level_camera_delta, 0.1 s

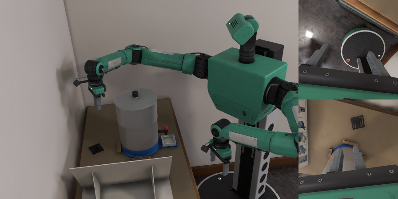R -315 828 1366, -6 100 -4, -47 1 88, 24. L 253 1018 1096, -1 100 0, -37 0 93, 92. Base. Camera 1150, -3 51 86, 100 6 0

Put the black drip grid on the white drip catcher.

R456542512498499504500 L500500500500500500500 B500500500
